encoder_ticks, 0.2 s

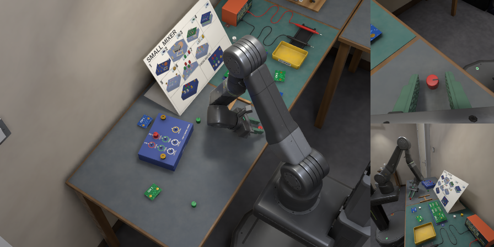R joints 15 50 103 131 -64 153, 318 -182 31, -49 -57 -66, -76 65 1, 36. Torso joints 451. Base. Camera -75 752 1652, 34 -41 -85, -83 -56 -6
2220,2618,3225,3539,1324,3790,36,451,0,0,2048

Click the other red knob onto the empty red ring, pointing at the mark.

2227,2635,3224,3531,1335,3801,28,451,0,0,2048
